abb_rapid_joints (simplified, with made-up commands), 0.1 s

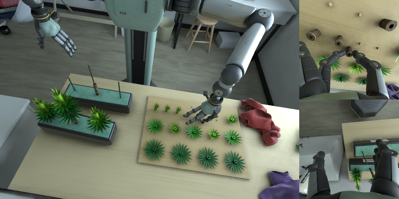R joints 154 62 -133 135 -83 29 64, 371 -318 252, 0 0 -100, 0 100 0, 126, tips 0 -75 145, 23 74 147, 0 74 147, -23 74 147. L joints 106 70 -123 102 -66 -4 43, 503 450 38, 14 3 -99, -21 98 0, 14, tips 0 16 145, 23 -102 129, 0 -15 147, -23 -100 132. Torso joints 695. Base. Camera 936 159 805, -55 -1 -84, -14 99 8
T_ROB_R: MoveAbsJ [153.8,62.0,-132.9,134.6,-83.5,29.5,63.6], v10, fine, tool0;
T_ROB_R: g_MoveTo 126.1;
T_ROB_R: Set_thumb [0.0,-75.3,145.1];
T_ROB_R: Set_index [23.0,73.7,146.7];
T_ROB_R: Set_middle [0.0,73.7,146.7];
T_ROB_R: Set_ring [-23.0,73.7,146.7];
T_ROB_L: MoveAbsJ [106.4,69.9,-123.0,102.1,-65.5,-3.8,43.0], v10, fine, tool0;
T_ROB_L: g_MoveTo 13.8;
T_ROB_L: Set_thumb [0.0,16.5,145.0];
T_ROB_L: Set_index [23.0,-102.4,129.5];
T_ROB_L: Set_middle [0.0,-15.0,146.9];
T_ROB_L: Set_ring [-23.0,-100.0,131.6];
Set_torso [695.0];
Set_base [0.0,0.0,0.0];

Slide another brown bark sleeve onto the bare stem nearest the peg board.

T_ROB_R: Set_index [23.0,73.6,146.8];
T_ROB_R: Set_middle [0.0,73.6,146.8];
T_ROB_R: Set_ring [-23.0,73.6,146.8];
T_ROB_L: MoveAbsJ [106.3,69.9,-123.0,102.1,-65.5,-3.9,43.0], v10, fine, tool0;
T_ROB_L: g_MoveTo 0.0;
T_ROB_L: Set_thumb [0.0,14.5,144.0];
T_ROB_L: Set_index [23.0,-101.9,129.2];
T_ROB_L: Set_middle [0.0,-11.0,144.9];
T_ROB_L: Set_ring [-23.0,-102.7,129.0];
Set_base [-0.2,0.1,0.0];
